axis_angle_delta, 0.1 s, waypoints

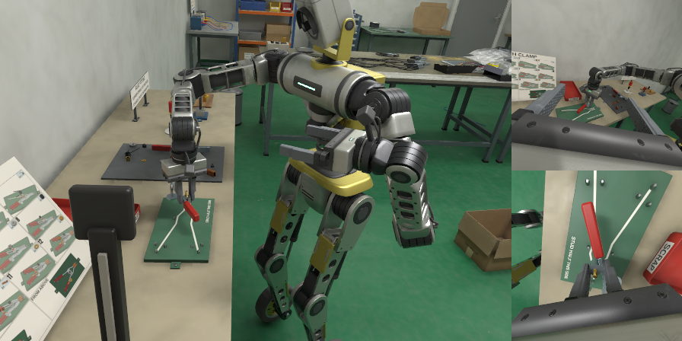R 459 -62 72, -1 0 -100, 100 -3 -1, 24. L 333 241 346, 41 -91 -7, -91 -41 2, 110. Base. Camera 802 755 648, -51 -72 -48, -83 55 6

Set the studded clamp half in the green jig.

right position: 0.4 5.1 -1.0; rotation: 0.00 -0.01 -1.00 12.8; gripper: 0.0
left position: 0.0 0.0 0.0
base: 0.0 0.0 0.0
